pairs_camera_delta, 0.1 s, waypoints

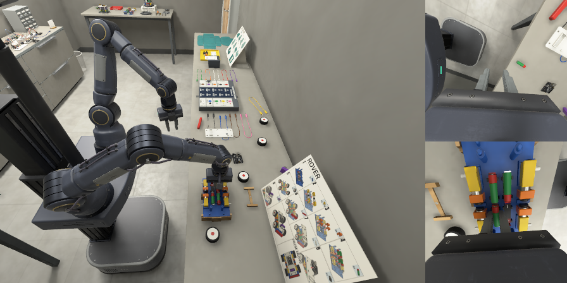R 25 214 914, -4 71 71, -100 1 -6, 13. L -204 -69 986, -4 70 71, 92 -24 29, 30. Base. Camera 853, 4 -70 -71

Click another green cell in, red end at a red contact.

R: position x=-1 y=+10 z=+9 rotation rx=-0.2 ry=-0.2 rz=+0.2 grip=-13 | L: position x=+1 y=+0 z=+0 rotation rx=-0.2 ry=+0.0 rz=+0.1 | base forward=+0 left=+0 turn_left=+0.0
